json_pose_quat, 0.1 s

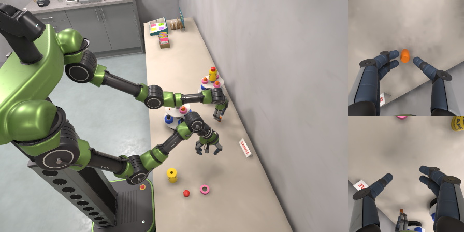R 619 -75 132, -1 0 -100, -96 29 1, 57, tips 0 -37 145, 12 36 146, -12 36 146. L 777 231 44, 0 0 -100, 76 66 0, 29, tips 0 24 145, 12 -23 147, -12 -23 147. Base. Camera 438 -641 1044, 3 68 -73, 99 -13 -7
{"right": {"position": [0.619, -0.075, 0.132], "rotation": [0.003, 0.595, -0.804, -0.001], "gripper": 0.057, "thumb": [0.000, -0.037, 0.145], "index": [0.012, 0.036, 0.146], "middle": [-0.012, 0.036, 0.146]}, "left": {"position": [0.777, 0.231, 0.044], "rotation": [0.001, 0.415, 0.910, 0.000], "gripper": 0.029, "thumb": [0.000, 0.024, 0.145], "index": [0.012, -0.023, 0.147], "middle": [-0.012, -0.023, 0.147]}, "base": [0.000, 0.000, 0.000]}

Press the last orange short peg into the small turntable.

{"right": {"gripper": 0.056}, "left": {"position": [0.777, 0.231, 0.025], "rotation": [0.003, 0.415, 0.910, 0.000], "gripper": 0.014, "thumb": [0.000, 0.015, 0.144], "index": [0.012, -0.015, 0.146], "middle": [-0.012, -0.015, 0.146]}}
